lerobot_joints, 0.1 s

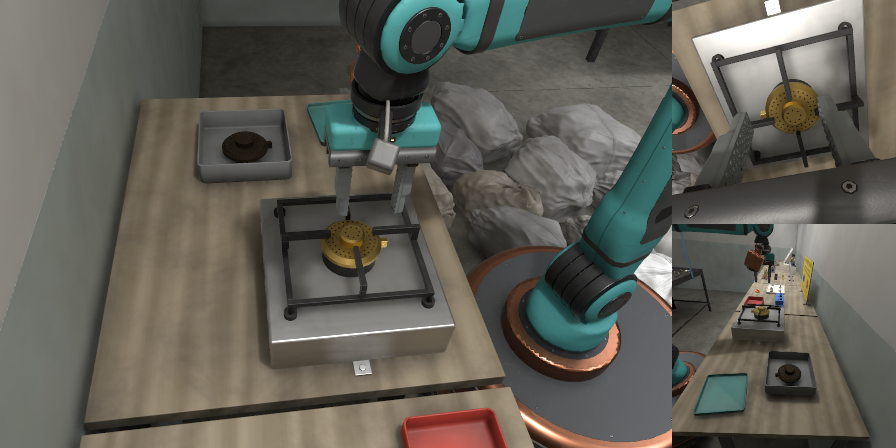R joints -28 -2 91 0 91 107, 570 267 243, 0 0 -100, 98 19 0, 55. Camera 616 717 666, -1 -70 -72, -100 -5 7
{"j1.pos": -27.6, "j2.pos": -2.0, "j3.pos": 91.1, "j4.pos": 0.2, "j5.pos": 90.7, "j6.pos": 106.7, "grip.pos": 50}

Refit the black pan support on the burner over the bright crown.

{"j1.pos": -27.8, "j2.pos": -1.8, "j3.pos": 90.2, "j4.pos": 0.7, "j5.pos": 91.3, "j6.pos": 106.9, "grip.pos": 86}
